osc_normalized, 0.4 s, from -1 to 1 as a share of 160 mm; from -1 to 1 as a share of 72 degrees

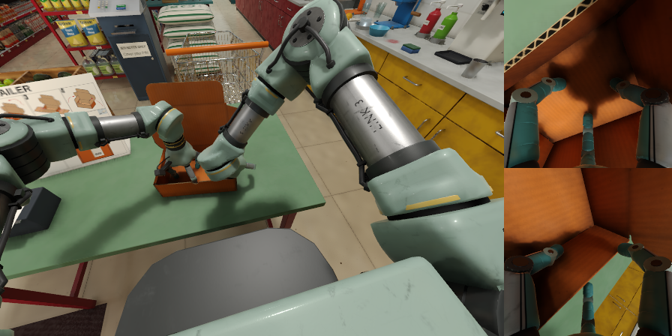R 526 -73 56, 60 -24 -76, 36 -77 52, 87, tips 0 -50 147, 48 30 147, -42 24 147. L 548 97 17, 0 -1 -100, 16 99 -1, 74, tips 0 45 147, 39 -23 146, -39 -23 147. Base. Camera 93 -18 549, 62 -16 -77, -25 -97 0

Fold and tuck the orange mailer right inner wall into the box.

[0.001, -0.002, -0.001, 0.002, 0.001, -0.002, 0.00, 0.000, 0.000, 0.000, -0.023, -0.025, -0.018, 0.000, 0.000, 0.000, 0.000, 0.000, 0.000, 0.000, 0.000, 0.000, -0.03, 0.000, 0.000, 0.000, 0.006, 0.006, 0.004, 0.002, 0.002, -0.008, 0.000, 0.000, 0.000]
